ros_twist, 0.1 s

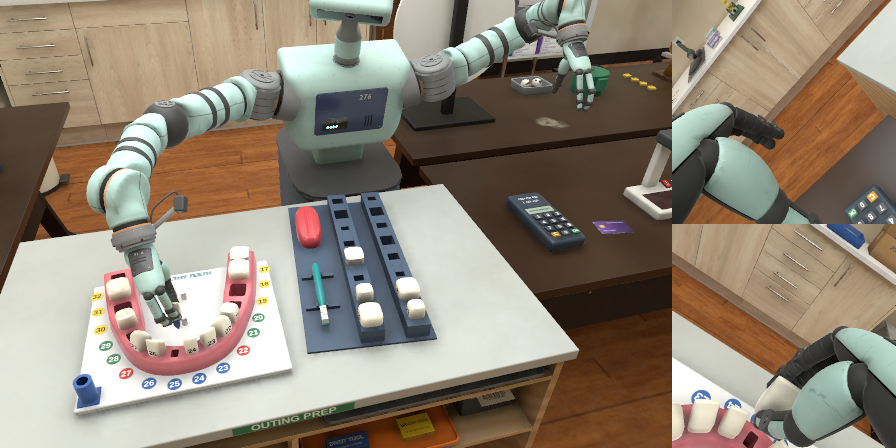R 707 -456 140, 2 25 -97, 100 -6 0, 16, tips 13 23 104, 17 51 106, 4 52 105. L 417 414 293, 0 0 -100, -100 0 0, 81, tips 13 10 103, 18 -89 104, 3 -90 105. Base. Camera 1347 -363 733, -79 21 -58, 26 97 0

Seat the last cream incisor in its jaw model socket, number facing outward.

right_twist: {linear: {x: 0.014, y: -0.043, z: -0.038}, angular: {x: -0.01, y: -0.01, z: -0.23}}
right_gripper: {position: 0.002}
right_thumb: {thumb_x: 0.000, thumb_y: 0.000, thumb_z: 0.000}
right_index: {index_x: 0.000, index_y: 0.000, index_z: 0.000}
right_middle: {middle_x: 0.000, middle_y: 0.000, middle_z: 0.000}
left_twist: {linear: {x: 0.000, y: 0.000, z: 0.000}, angular: {x: 0.00, y: 0.00, z: 0.00}}
left_gripper: {position: 0.081}
left_thumb: {thumb_x: 0.000, thumb_y: 0.000, thumb_z: 0.000}
left_index: {index_x: 0.000, index_y: 0.000, index_z: 0.000}
left_middle: {middle_x: 0.000, middle_y: 0.000, middle_z: 0.000}
cmd_vel: {linear: {x: 0.000, y: 0.000}, angular: {z: 0.00}}
